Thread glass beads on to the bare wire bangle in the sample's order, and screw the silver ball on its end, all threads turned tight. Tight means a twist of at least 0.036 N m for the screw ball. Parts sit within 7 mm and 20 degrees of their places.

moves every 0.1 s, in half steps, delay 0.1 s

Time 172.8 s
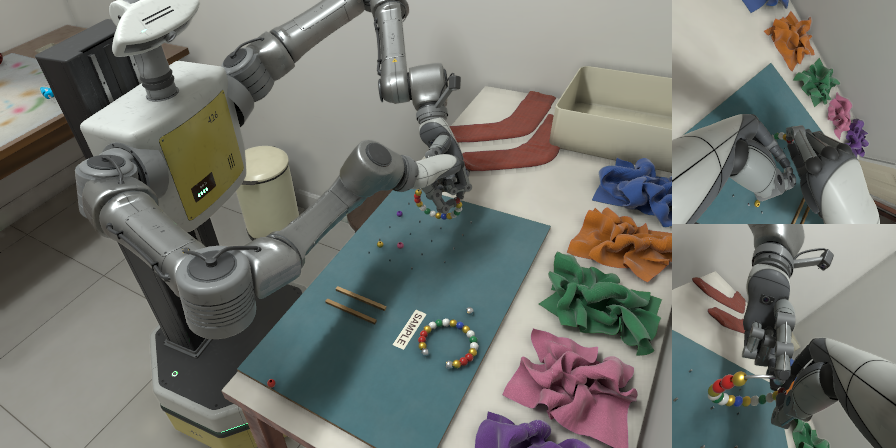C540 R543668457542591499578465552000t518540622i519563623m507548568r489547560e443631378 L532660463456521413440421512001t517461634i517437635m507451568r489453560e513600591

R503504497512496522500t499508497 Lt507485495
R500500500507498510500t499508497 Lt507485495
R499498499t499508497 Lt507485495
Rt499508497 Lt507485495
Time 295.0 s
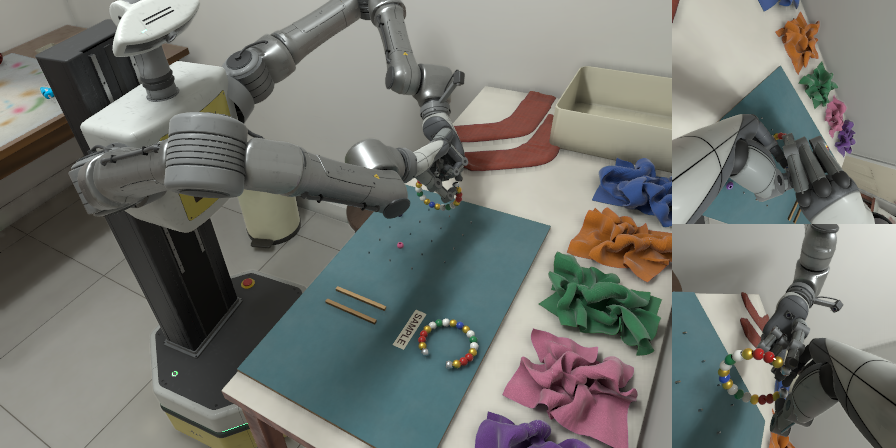C540 R544665467566575494544469584009t517533622i518569624m507547577r489544570e446591398 L535661473455507411446419521002t517462634i517437635m507451568r489453560e510609602

R496498498501498501500t501504500i501495499 Lt507485495
R496498498501494501500i501494500 Lt507485495
R496498496t501504500 Lt507485495
Rt501504500i501495500 Lt507485495
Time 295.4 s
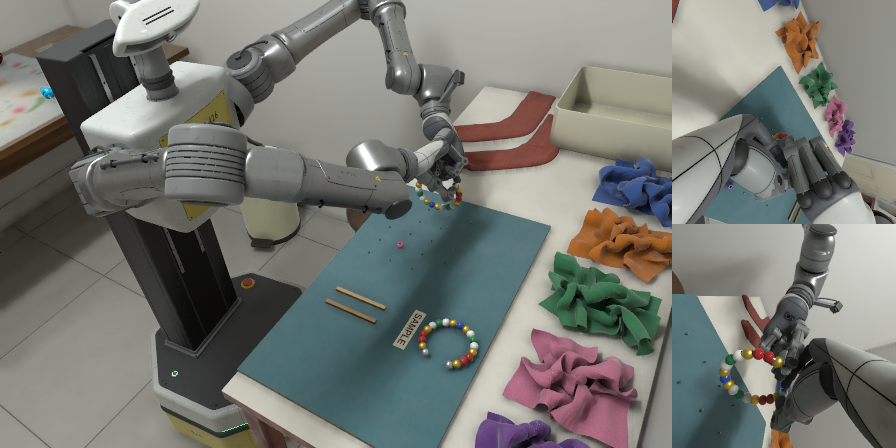C540 R544665467565576496542468585003t517536622i519564624m507547580r489543571e446594395 L535661473455507411446419521001t517461634i517437635m507451568r489453560e510609602

Rt499500500i500499499 Lt507485495
Rt500502499i500496498m500500499r500500499 Lt507485495
R497498503513514499500t501505498i501494497m500500497r500500497 Lt507485495
R496498501530534500500t500508497i501492496m500500496 Lt507485495
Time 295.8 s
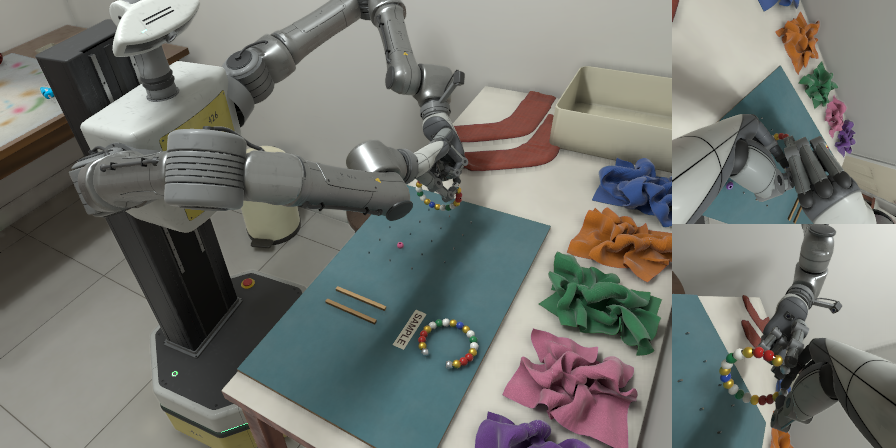C540 R544665467565576496545466582002t517537622i519562624m507547579r489543570e446593396 L535661473455507411446419521002t517462634i517437635m507451568r489453560e510609602

R496498501540546499500t500507498i501493497r500500497e512462546 Lt507485495
R496498498543550496500t500508498m500500497r500500497 Lt507485495
R497498497530538497500t500507498m500500497r500500497 Lt507485495
R496500496t500507498m500500497r500500497 Lt507485495
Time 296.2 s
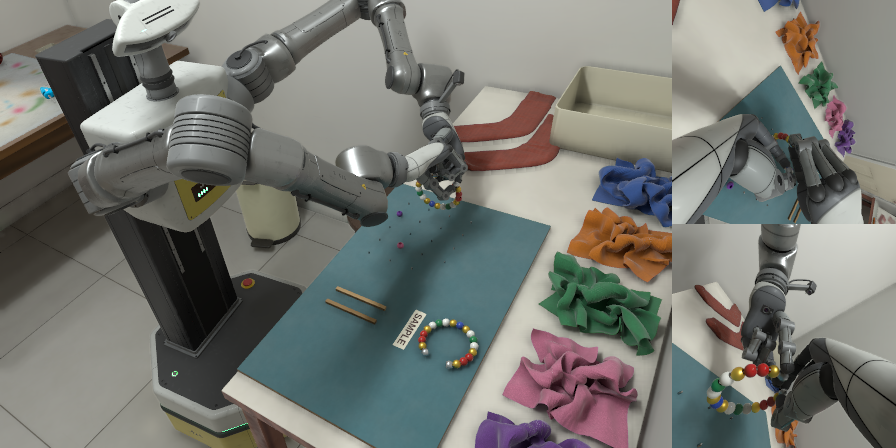C540 R544665467564576496566447553001t518538622i519562624m507547575r489543566e448587403 L535661474455507411446419521002t517462634i517437635m507451568r489453560e510609602

R496498498501506499500t500507498i501493497m500500497r500501497 Lt507485495
Lt507485495
Rt500507498m500500497r500501497 Lt507485495
R497498500501500499500 Lt507485495
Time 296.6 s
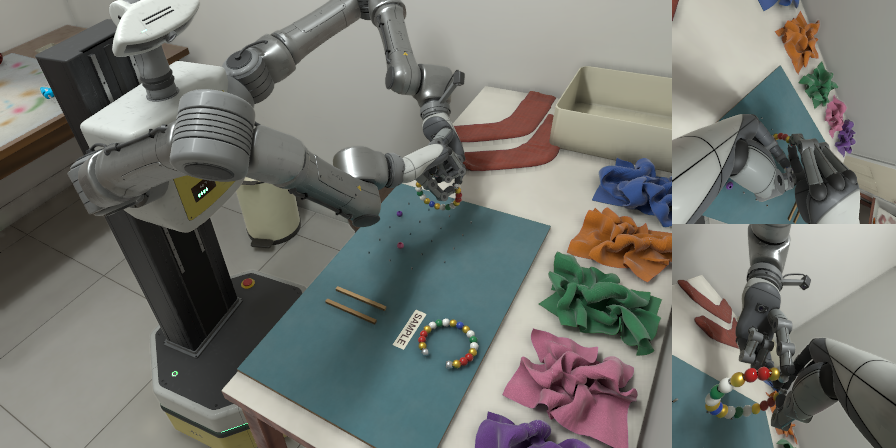C540 R544665467565576495567446551001t518538622i519562624m507547571r489545563e449587404 L535661473455507411446419521002t517462634i517437635m507451568r489453560e510609602

R497498500514514498500t500507498m500500497r500501498 Lt507485495
R497496500530534497500e516510518 Lt507485495
R497498500538548498500t500507498m500501498r499502499 Lt507485495
R496498498541550498500e527518527 Lt507485495
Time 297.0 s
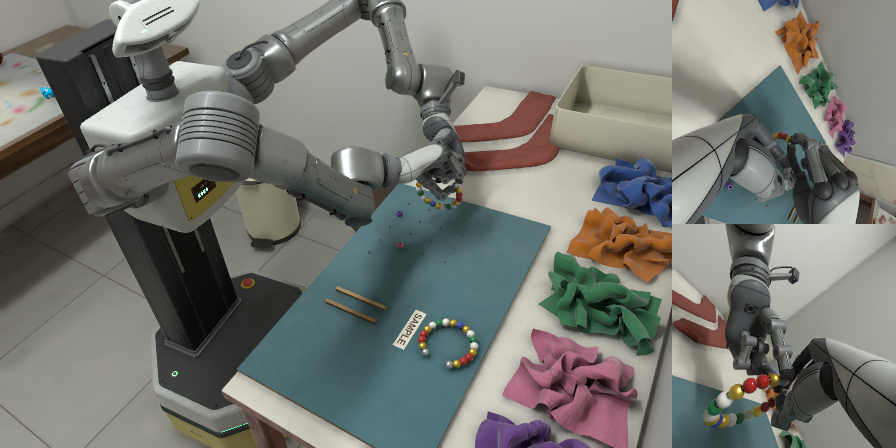C540 R544665467565576496574438526001t518538622i519562624m507548568r489546561e451588406 L535661473455507411445419521002t517462634i517437635m507451568r489453560e510609602

R496500498530538497500 Lt507485495
R496500498 Lt507485495
Rt500507497 Lt507485495
Lt507485495
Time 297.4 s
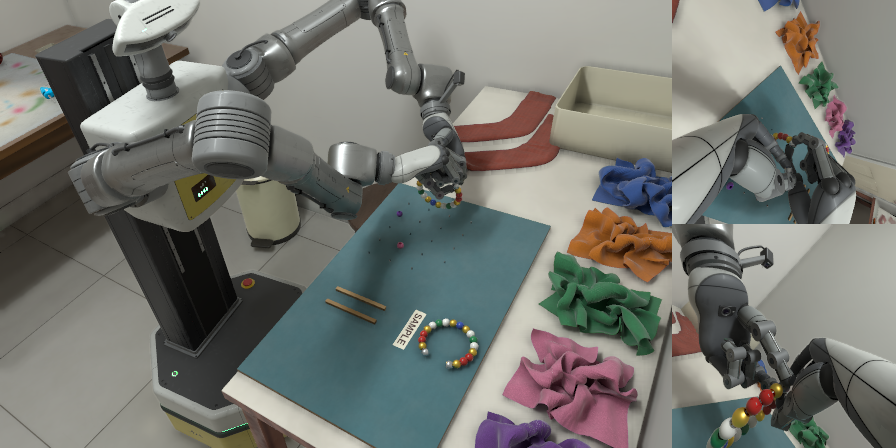C540 R544666467565576495576435505001t518538622i519562624m507548568r488547560e454590409 L535661473455507411446419521002t517462634i517437635m507451568r489453560e510609602

Rt500506498 Lt507485495
R497496500501502499500t500503500i501497499 Lt507485495
R497496500503502500500t500500501i500501500 Lt507485495
R497498500503502500500t500499500 Lt507485495
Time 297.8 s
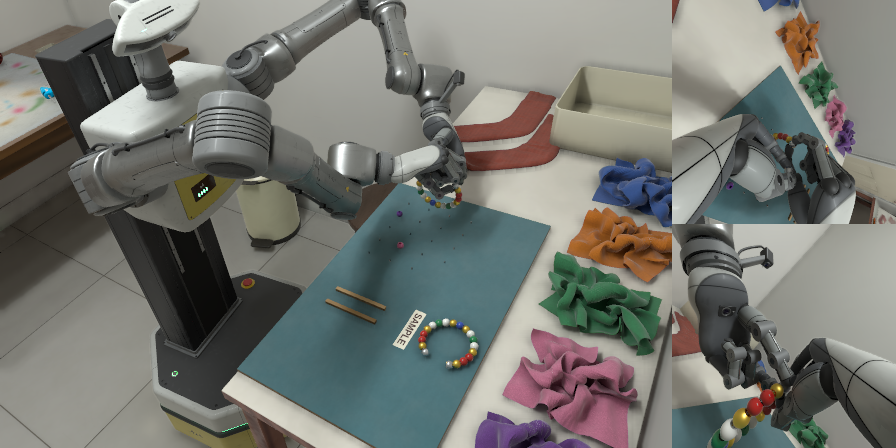C540 R544665467565576495576435504002t517537623i519563624m507548568r488547560e454590409 L535661473455507411446419521002t517462634i517437635m507451568r489453560e510609602

Lt507485495
R499498499486484499500t500499499i500501499 Lt507485495
R499496499463456501500t500498500i500502500e480486481 Lt507485495
R497496497449438503500t499496500i499504500 Lt507485495
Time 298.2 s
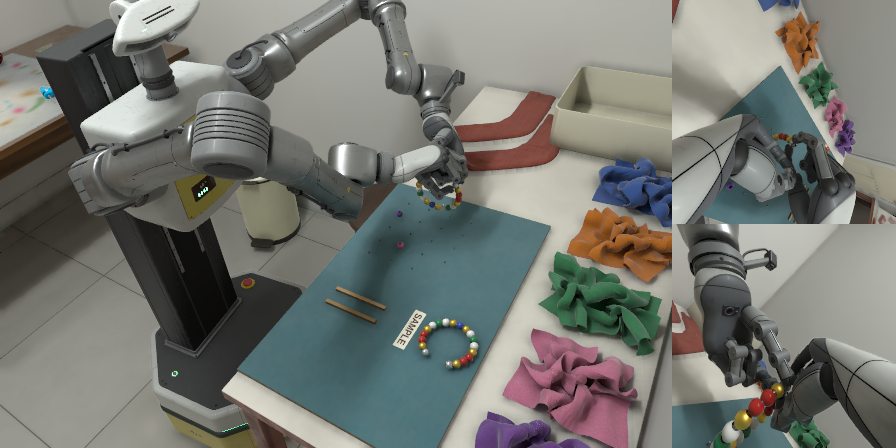C540 R544665467565576495575437522005t517536622i519565624m507548568r488547560e452589407 L535661473455507411446419521002t517462634i517437635m507451568r489453560e510609602

R496496496443432503500i499504500m500500501r500499501e471490465 Lt507485495
R496496498442430504500t500498500m500499506r500498505 Lt507485495
R497498500443432506500m500498508r501497507 Lt507485495
R499498493459452505500m500498508r501498507 Lt507485495
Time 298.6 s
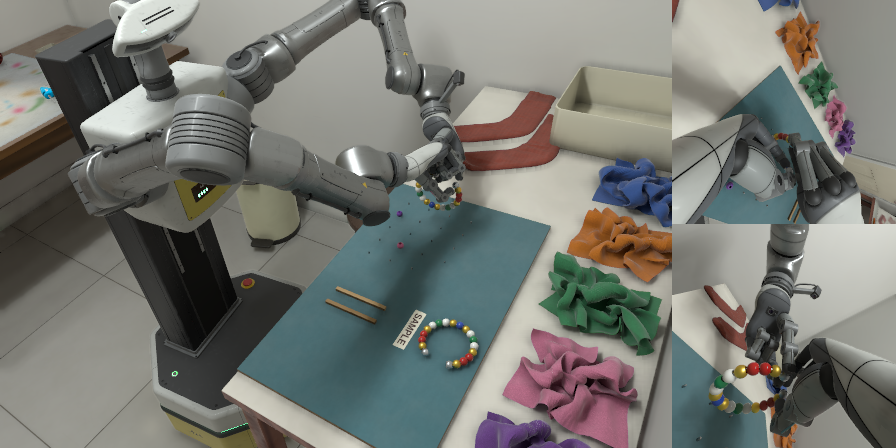C540 R544665468565576496552459575009t517532622i518569624m507547573r489545565e447589399 L535661474455507411445419521002t517462634i517437635m507451568r489453560e510609602

R499498490480478502500m499500506r500499506 Lt507485495
Rm499501504r500500504 Lt507485495
Lt507485495
Rt500501500i500499500m500501502r500500501 Lt507485495
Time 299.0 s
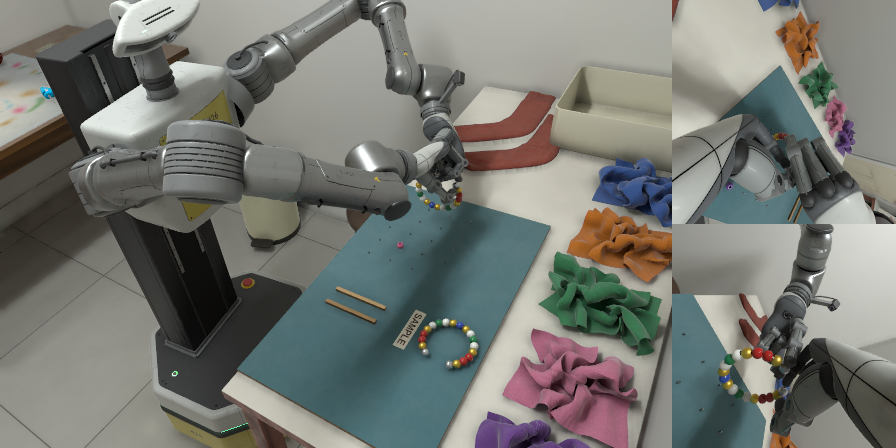C540 R544665467565576495545467583009t517533622i518569624m506547579r489544571e446592396 L535661473455507411445419521002t517462634i517437635m507451568r489453560e510609602

R497498500496494501500t501504500i501496500m500500501 Lt507485495
R497498500490488501500t501505500i501495500 Lt507485495
R497498500490490501500t501505500i501495500 Lt507485495
Rt501505500i500495500 Lt507485495
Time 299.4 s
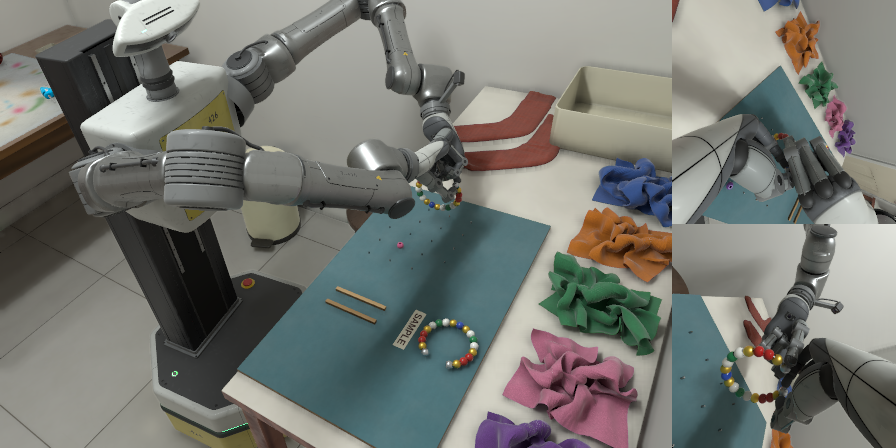C540 R544665466565576495540472587003t517537622i519565624m507547580r489544571e446594394 L535661473455507411446419521002t517462634i517437635m507451568r489453560e510609602

Rt501505500i500499500 Lt507485495
Rt500502499i500497498 Lt507485495
R497498503514514498500t500504498i501494497m500500498r500500498 Lt507485495
R497500503533536497500t500507497i501491496m500500496r500500497 Lt507485495
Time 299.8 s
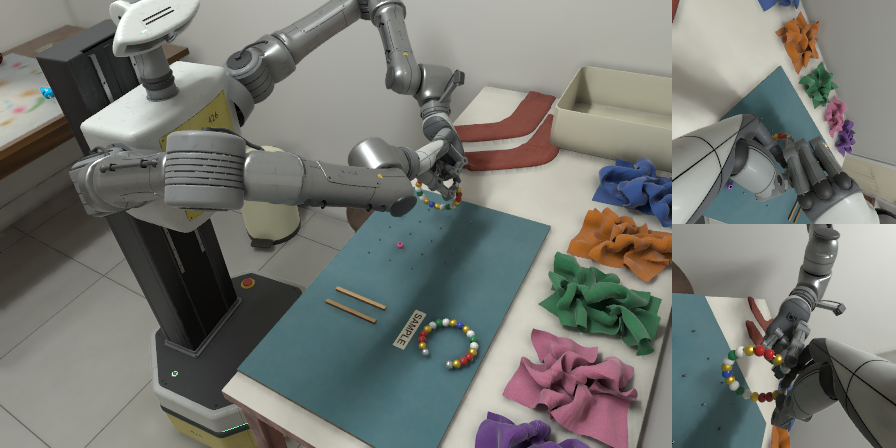C540 R544665467565576495543469585001t518538622i519564624m507547579r489544571e446593395 L535661473455507411446419521002t517462634i517437635m507451568r489453560e510609602

R496498501543550496500t500507497r500500497e514450560 Lt507485495
R496496498545556497500t501509497m500500497r500500497 Lt507485495
R496498496533542497500t500509497m500500497r500500497 Lt507485495
R497502494514520498500t500509497m500500497r500500497 Lt507484495
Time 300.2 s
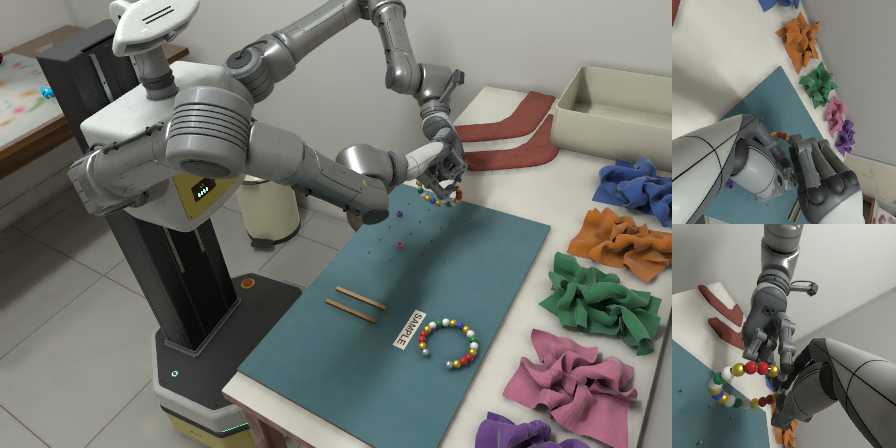C540 R544665467564576496566448554000t518539622i519563623m507547575r489544566e448585405 L535661474455507411446419521002t517462634i517437635m507451568r489453560e510609602

Rt500508497m500500497r500501497 Lt507485495
Rt500508497m500500497r500501497 Lt507485495
Rt500507498 Lt507485495
R497496500500502500500t500503499i500497499m500500499r500499500 Lt507485495
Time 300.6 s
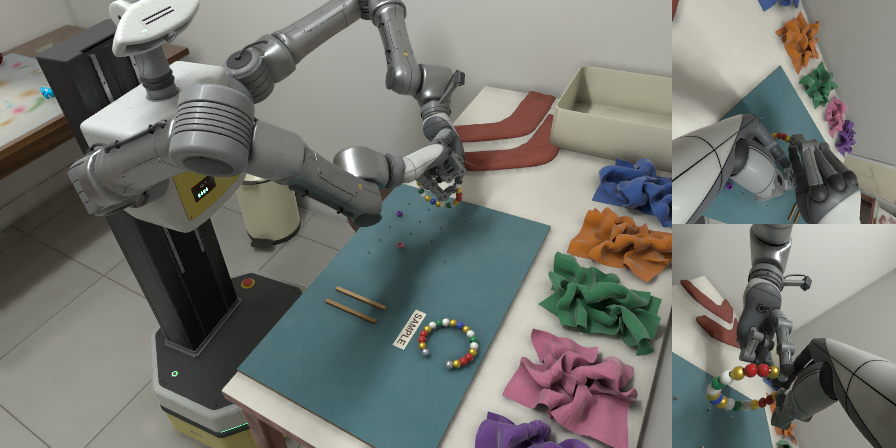C540 R544665467565576495566447552000t518539622i519563623m507547571r489545563e448585405 L535661473455507411446419521001t517462634i517437635m507451568r489453560e510609602

R497498500501502499500t500499500i500501500m500500502r500499502 Lt507485495
R497498500501502499500 Lt507485495
R497498500503502500500 Lt507485495
R499496501487484501500t500499500i500501500 Lt507485495
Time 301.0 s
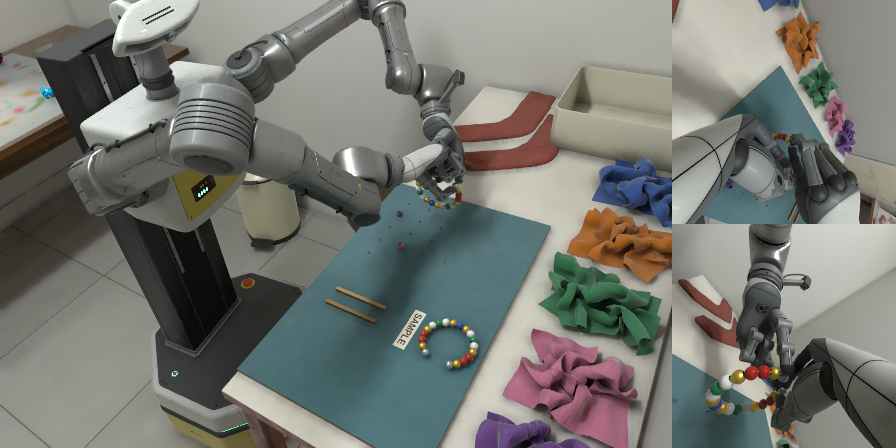C540 R544665467565576495567446551002t517537622i519564624m507547573r489544565e449585405 L535661473455507411446419521001t517462634i517437635m507451568r489453560e510609602

R498496504464456503500t500498500i500502500e490516471 Lt507485495
R497498500467452500500t499496500i499504500 Lt507485495
R498500491492468500500 Lt507485495
R498500491507486499500 Lt507485495
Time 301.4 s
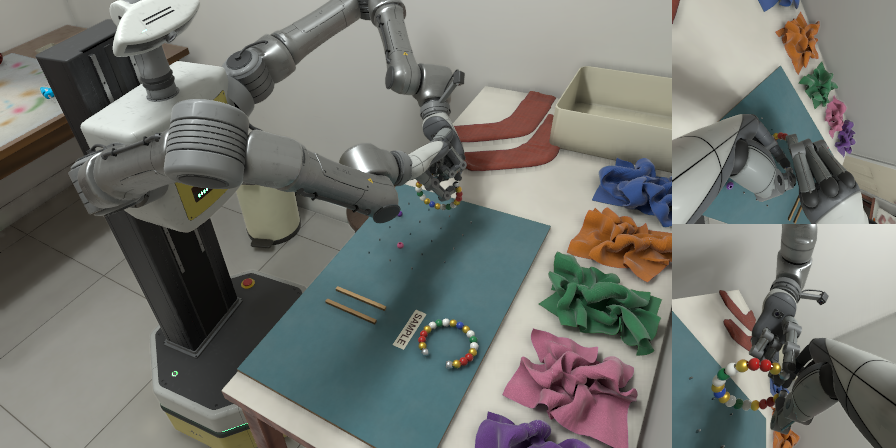C540 R544665468565576500550457575007t517534622i518568624m507547573r489544565e446592396 L535661474455507411445419521001t517462634i517437635m507451568r489453560e510609602

Rm500500503r500500503 Lt507485495
R496498501501498499500m500500505r500500504 Lt507485495
Rm500500505r500500505 Lt507485495
Rt500501500i500499500m500500505r500500504 Lt507485495
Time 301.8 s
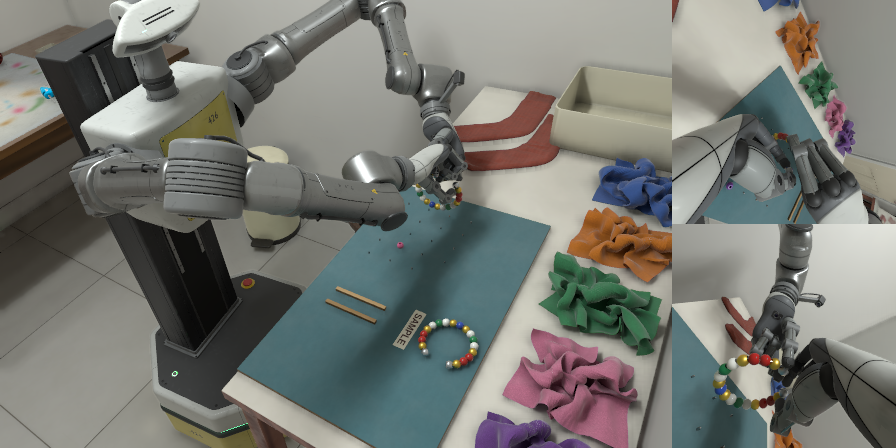C540 R544665467566575503549455575009t517533622i518569624m507547577r489543569e446596393 L535661474455507411445419521001t517462634i517437635m507451568r489453560e510609602

R499498499506494500500t501504500i501495500 Lt507485495
R499498499513486499500t501505500 Lt507485495
R499498493511488498500t501505500i501495500 Lt507485495
R498498491t501505500i500495500 Lt507485495
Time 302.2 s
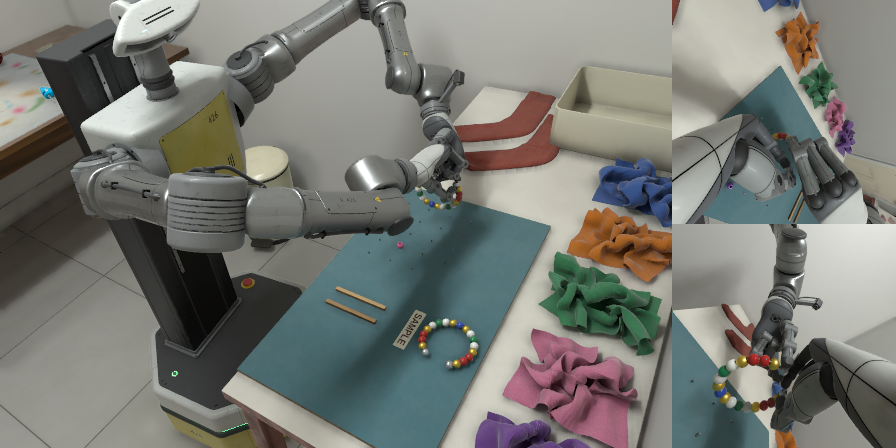C540 R544665467566575511544450575002t517537622i519565624m507546580r489543571e444609384 L535661473455507411446419521001t517461634i517437635m507451568r489453560e510609602

R497496500t500501499i500499499 Lt507485495
R496498504503500500500t501505498i501494497m500501498r500500499 Lt507485495
R497500503507508502500t501509496i502490494m500500496r500500497e508480515 Lt507485495
R497498503514522504500t501511496i502488494 Lt507485495
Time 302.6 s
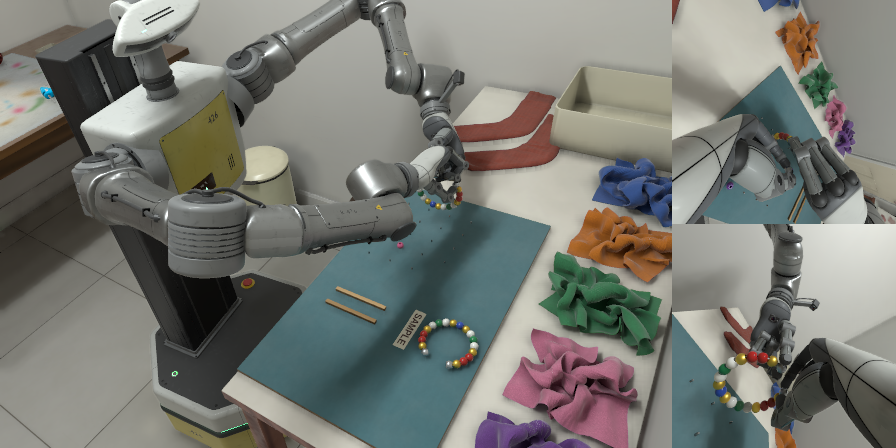C540 R544666467566574512545448573001t518538622i519563623m507547578r489544570e444609385 L535661473455507411446419521001t517461634i517437635m507451568r489453560e510609602

R497494503517530504500t501511496i502489495m500500497r500500497 Lt507485495
R497496500517532504500t501511496m500500497r500500497 Lt507485495
R496498498517532504500t501511497i501491496m500500497r500500497 Lt507485495
R497498497518534502500t501511497m500500497r500501497e515464543 Lt507485495
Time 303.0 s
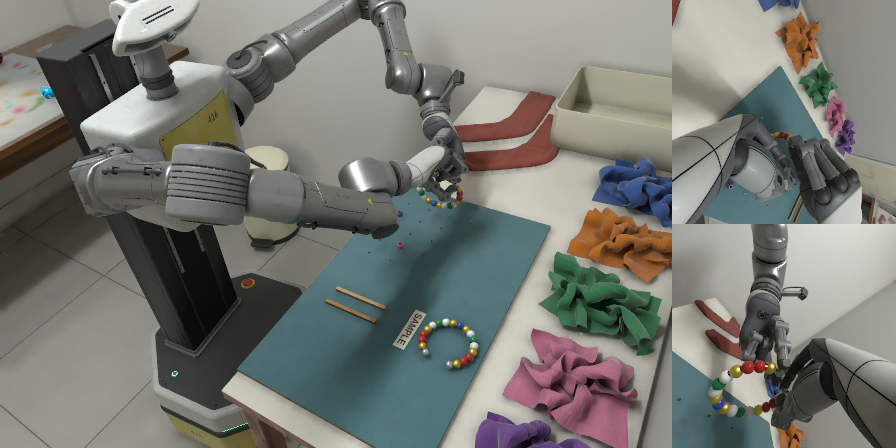C540 R544665467566575508560442555000t518538622i520562623m507547574r489544566e447596394 L535661474455507411445419521002t517462634i517437635m507451568r489453560e510609602

R497500497513526502500t501511496m500500497r500501497 Lt507485495
Rt501512496m500500497r500501497 Lt507485495
Rt501510497i501493497m500500497r500501497 Lt507485495
Rt501510496m500501497 Lt507485495
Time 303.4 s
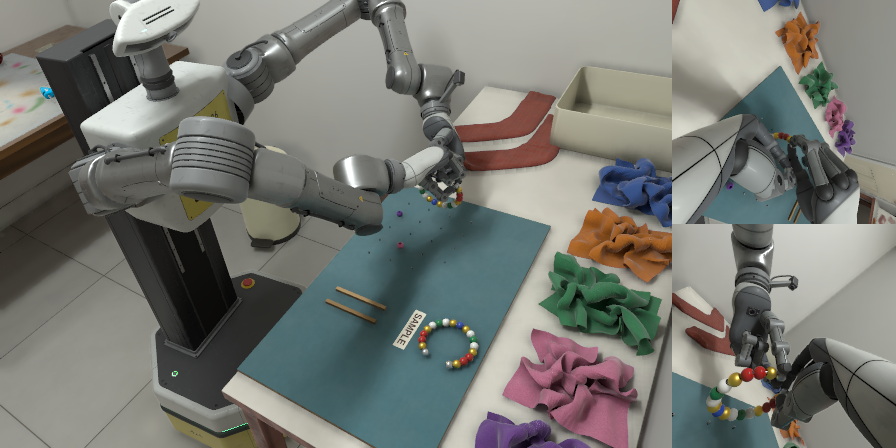C540 R544665467565575505566440544000t518538622i519562623m507547570r489545562e448593398 L535661473455507411445419521001t517461634i517437635m507451568r489453560e510609602

Rt501512496i502491496r500501498 Lt507485495
R497496500506508500500t501512496m500501498r500501499 Lt507485495
R497496500510516502500t501512496m500501499 Lt507485495
R499498501513522502500t501512496 Lt507485495
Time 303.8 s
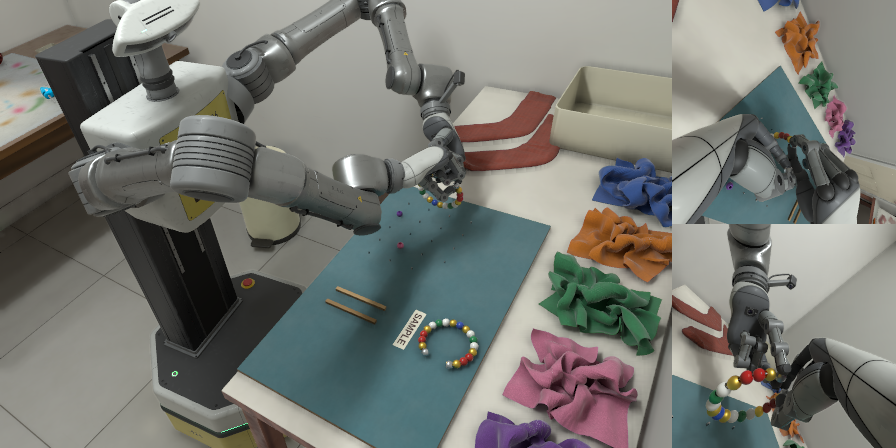C540 R544665467565576504569439538000t518538622i520562623m507548568r489546560e448592399 L535661473455507411445419521001t517462634i517437635m507451568r489453560e510609602

R499498501513524502500t501509497i501493497 Lt507485495
R497500500508518500500t501506498i500497499 Lt507485495
Rt500505498 Lt507485495
R499500499501504499500i499498499 Lt507485495
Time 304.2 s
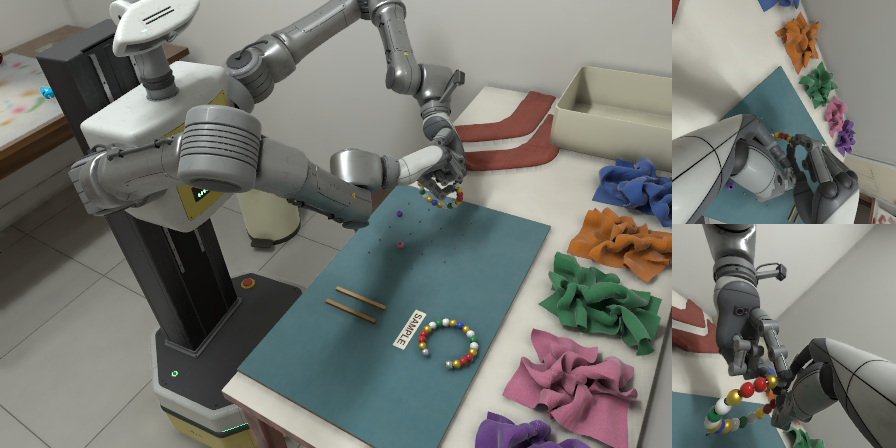C540 R544665467565576501573437526001t518538622i520562623m507549568r489546560e450591402 L535661474455507411446419521001t517461634i517437635m507451568r489453560e510609602

R499498499t501506498i500497499m500500501 Lt507485495
R497498500500500500500t501507497i500496498 Lt507485495
Rt501509497i501495498 Lt507485495
Rt501510496i501493497 Lt507485495
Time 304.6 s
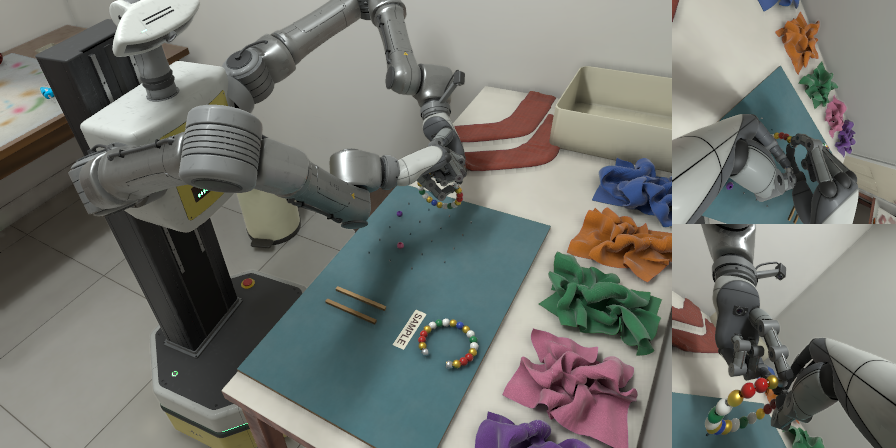C540 R544665467565576501573437526001t518538622i519562623m507549568r489546560e450591402 L535661473455507411445419521001t517461634i517437635m507451568r489453560e510609602

R499498499506508500500t501511496i501492497m500500499e506498513 Lt507485495
R499498499511520501500t501512496 Lt507485495
R497498500510518502500t501512496 Lt507485495
R497498500506510500500t501512496 Lt507485495
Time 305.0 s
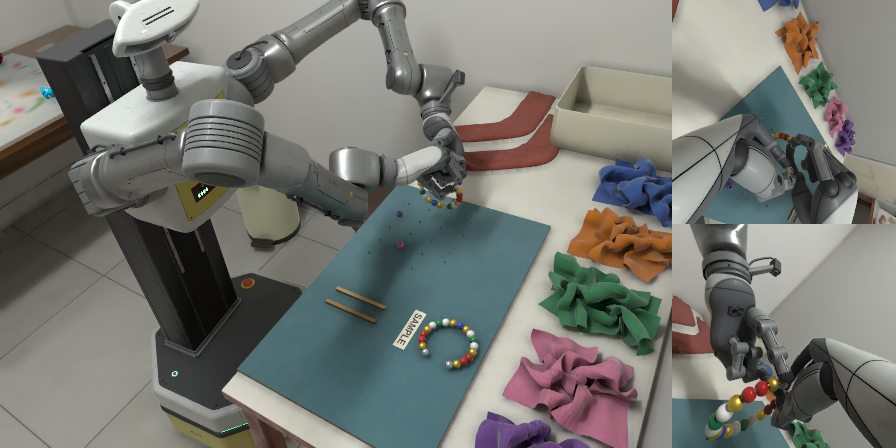C540 R544665467564577499576437515000t518539622i519560623m507549568r489546560e452590405 L535661474455507411445419521001t517461634i517437635m507451568r489453560e510609602

Rt501511496 Lt507485495
Rt501512496i501493497 Lt507485495
Rt501511496 Lt507485495
Rt500505499i500497499 Lt507485495
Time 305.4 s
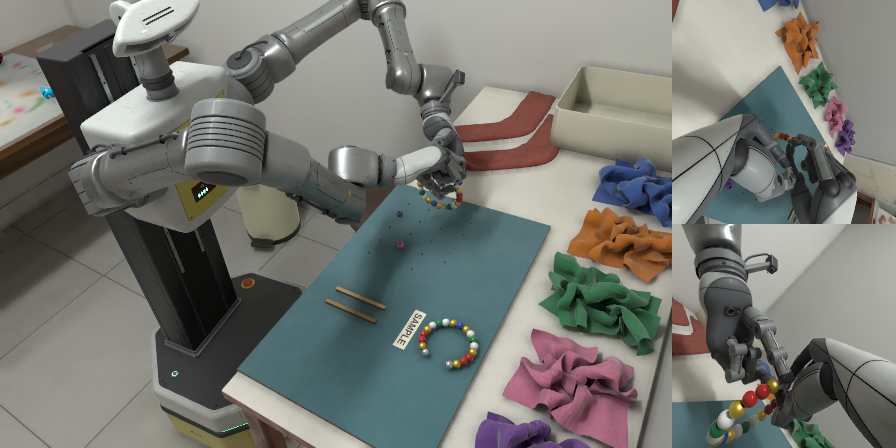C540 R544665467565576499576436514000t518540622i519560623m507549568r489546560e452591405 L535661473455507411445419521001t517461634i517437635m507451568r489453560e510609602

R499498501500502500500t500499500i500500499 Lt507485495
R500498500503504500500i500501500 Lt507485495
R499498499t500499500 Lt507485495
R499496499483480499500i500502500 Lt507485495
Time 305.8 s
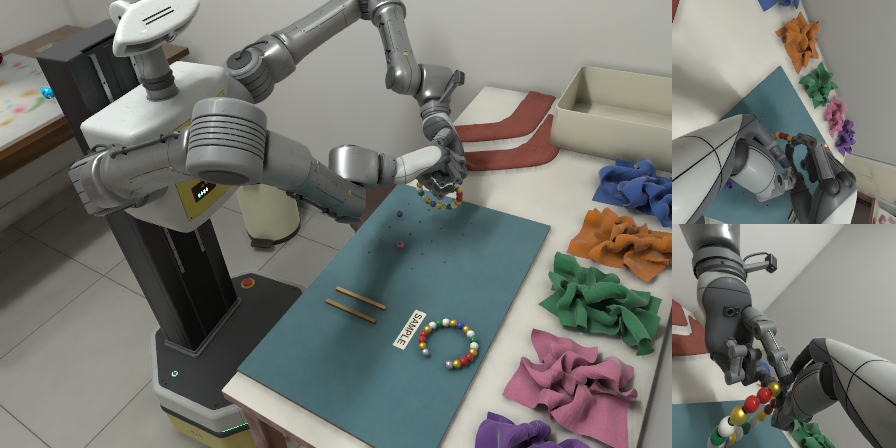C540 R544665467564576499576436512001t517537622i519561623m507549568r489546560e452591406 L535661473455507411446419521001t517461634i517437635m507451568r489453560e510609602

R500496503456448499500t500498499i500503500e480488478 Lt507485495
R500496503439428501500t499495499i499506500m500499502r500499502 Lt507485495
R499496501436422501500t499495500i499506501m500499506r500498505 Lt507485495
R496500498462436500500t499495500i499504501m500498508r500499506 Lt507485495
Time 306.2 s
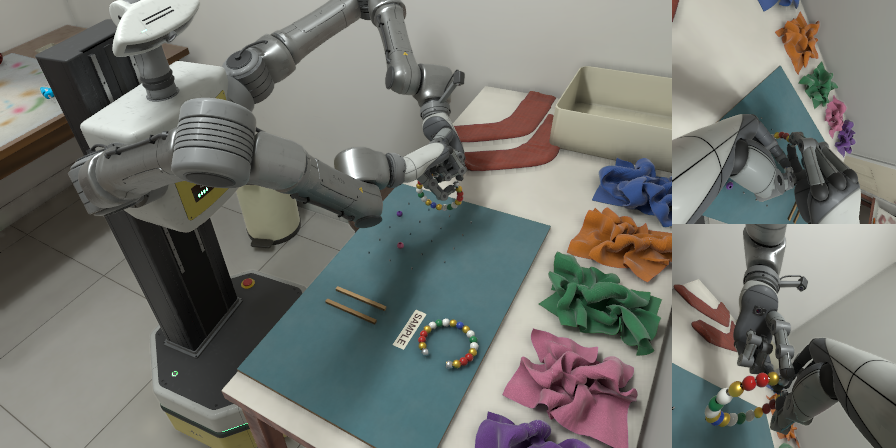C540 R544665468565576499558451564008t517533622i518567623m507548570r489545563e448590399 L535661474455507411445419521001t517461634i517437635m507451568r489453560e510609602

R496502490497456497500m500499508r500499506 Lt507485495
R498502486513478496500t500499500m500500506r500499506 Lt507485495
R499500484510492496500t500502500m500500502 Lt507485495
R496496498m500500502 Lt507485495
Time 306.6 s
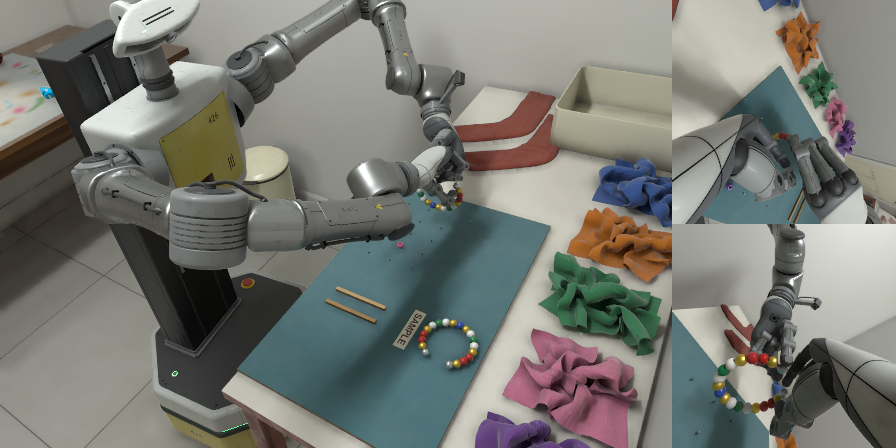C540 R545665467566574512544450575011t516531622i518569624m507547578r489544570e444611384 L535661473455507411446419521001t517461634i517437635m507451568r489453560e510609602

Rm500500502r500500501 Lt507485495
Ri500499500 Lt507485495
R496498501499502499500t500503500i500496500 Lt507485495
R494496500499506496500t501504500i501495500e505472514 Lt507485495
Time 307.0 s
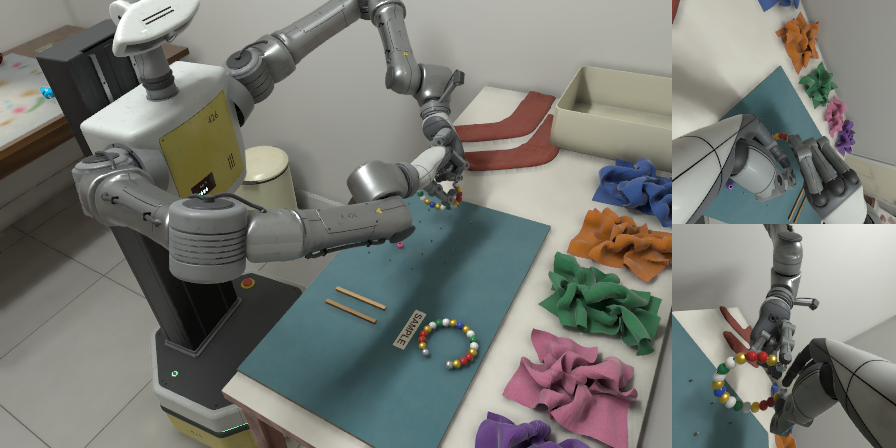C540 R544665467566574512543449575008t517533622i518568624m507546580r489544571e444612383 L535661473455507411446419521001t517461634i517437635m507451568r489453560e510609602

R494496500499506496500t501504500i501495500 Lt507485495
Rt501504500i501495500 Lt507485495
Rt500504500i500495500 Lt507485495
Rt500501500i500498499 Lt507485495
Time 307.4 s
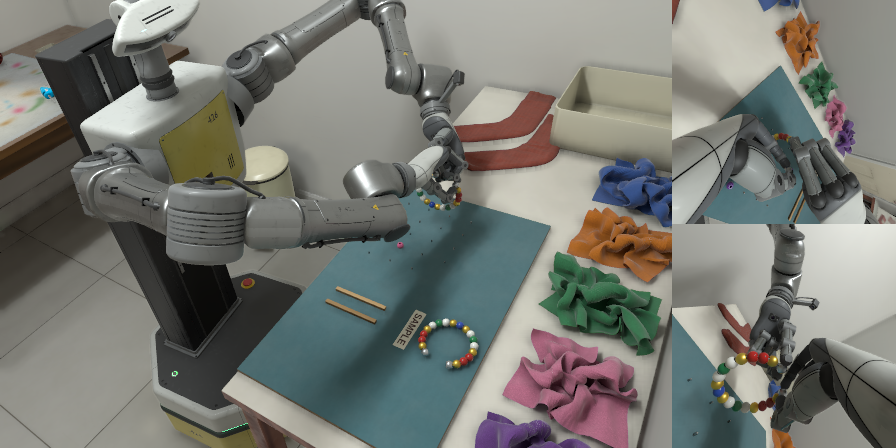C540 R544665467568573510544449574002t517537622i519563625m507547580r489544571e444608385 L535661473455507411446419521001t517461634i517437635m507451568r489453560e510609602

R497496500506508500500t500505498i501494496m500500498r500500498e506480516 Lt507485495
R496496501513520502500t501509496i502490494m500500496r500500497 Lt507485495
R496498501517528504500t501511496i502489495r500500497 Lt507485495
R496498501518532502500t501512496m500500496r500500497 Lt507485495
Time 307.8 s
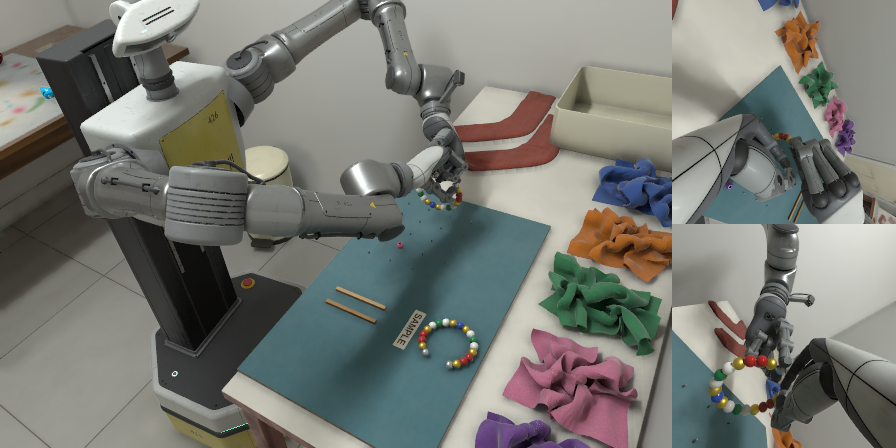C540 R544665467568573508553444564001t517537622i519561623m507547577r489544568e445600390 L535661474455507411446419521001t517461634i517437635m507451568r489453560e510609602

R497498500518534502500t501511497m500500497r500500497 Lt507485495
R497500500518532502500t501511496m500500497r500500497e518476538 Lt507485495
R496500498513524502500t501511496m500500497r500501497 Lt507485495
Rt501511496m500500497r500501497 Lt507485495
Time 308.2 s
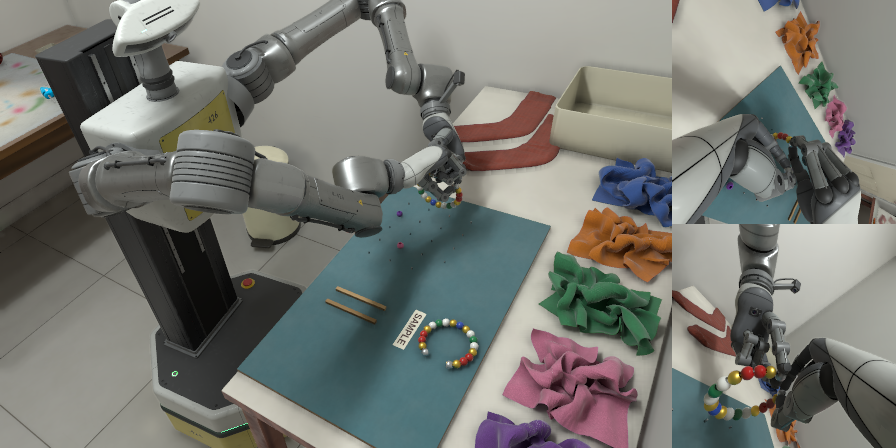C540 R544665467567574503566439544000t518537622i519561623m507547573r489544565e448595397 L535661474455507411446419521001t517461634i517437635m507451568r489453560e510609602

R499498499t501512496m500500497r500501497 Lt507485495
Rt501512496m500500497r500501497 Lt507485495
Rt501512496m500501498 Lt507485495
Rt501512496m500501498r500501499 Lt507485495
R497498500503504500500t501512496m500502499r500501499 Lt507485495
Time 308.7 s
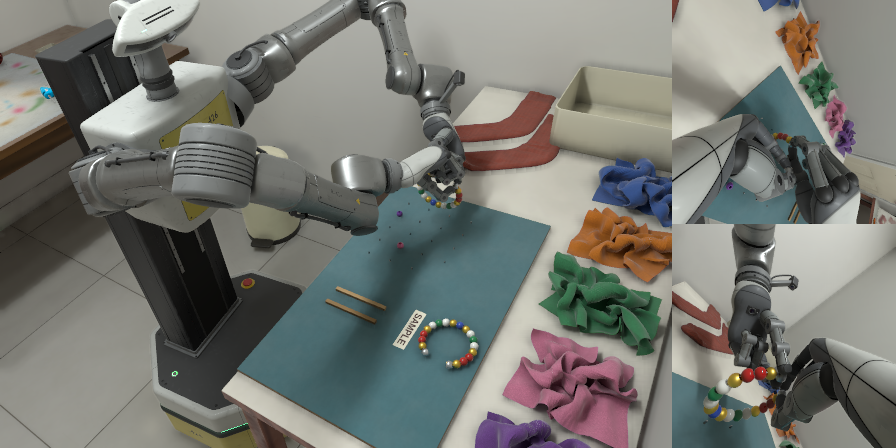C540 R544665467567574502566439543000t518538622i519561623m507547569r489545561e448594397 L535661473455507411446419521001t517461634i517437635m507451568r489453560e510609602

R497498500508512500500t501512496 Lt507485495
R497498500511520501500t501512496 Lt507485495
R499498501514524501500t501511496 Lt507485495
R499500501513520499500t501509497i501493497r500500501 Lt507485495
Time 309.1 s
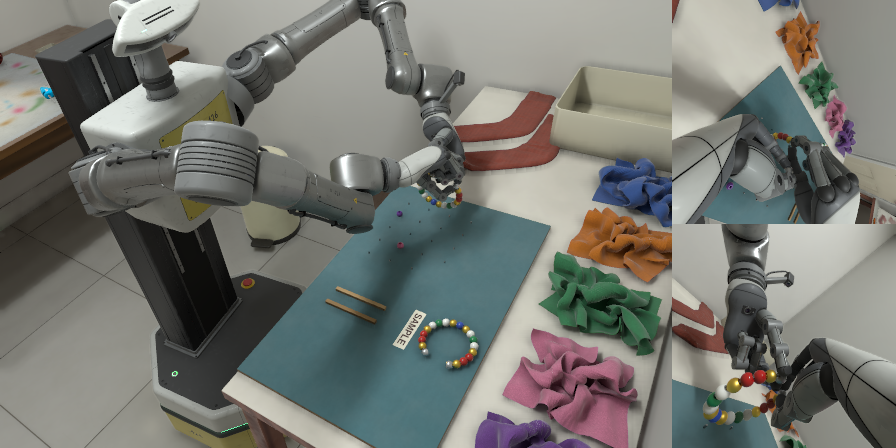C540 R544665467567574500570437533001t518538622i519561623m507549568r489546560e450594400 L535661473455507411445419521001t517461634i517437635m507451568r489453560e510609602

R499500499507512499500t501508497m500499501 Lt507485495
Lt507485495
Lt507485495
Lt507485495
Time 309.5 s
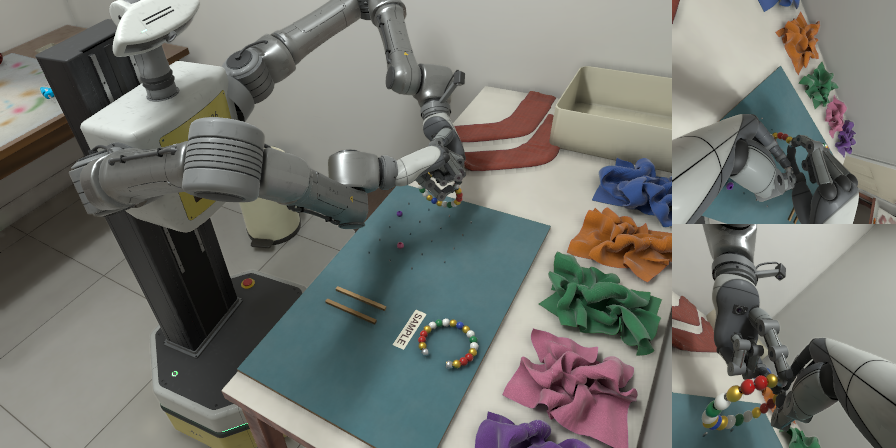C540 R544665467567574498572435525000t518538622i519560623m507548569r489546561e451595400 L535661473455507411445419521001t517461634i517437635m507451568r489453560e510609602

R497498500503504500500e505498509 Lt507485495
R499498501508514500500e510498517 Lt507485495
R499498501511520501500 Lt507485495
R497498500508514500500 Lt507485495
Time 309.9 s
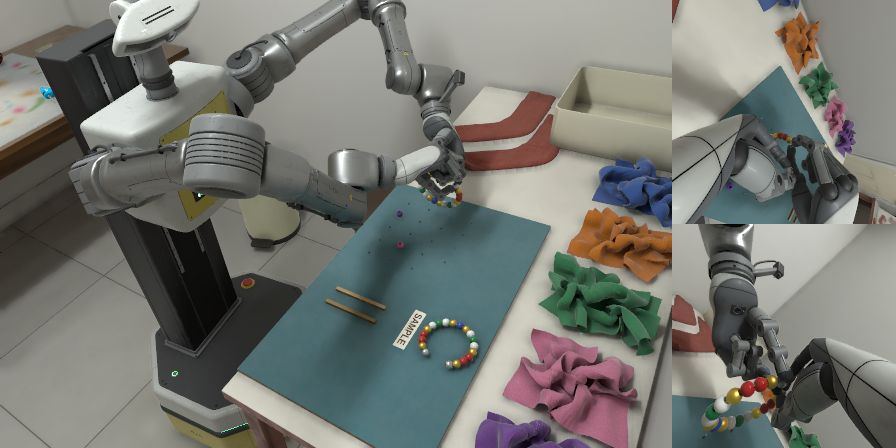C540 R544665467566575497574435518000t518538622i519560623m507548569r489546561e452594403 L535661473455507411445419521001t517461634i517437635m507451568r489453560e510609602

R499498499 Lt507485495
Lt507485495
Lt507485495
Rt500506498i500497499m500500501r500500501 Lt507485495
